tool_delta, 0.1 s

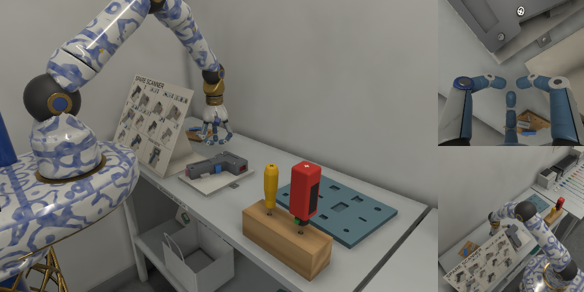R -31 447 1003, -1 100 0, -91 -1 41, 20, tips 0 -18 132, 16 9 132, -16 9 133. Base. Camera 1303, -2 42 91, 100 5 0

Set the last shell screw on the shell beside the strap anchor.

R464536501500499500501t500500501i500500500m500500500 B500500500
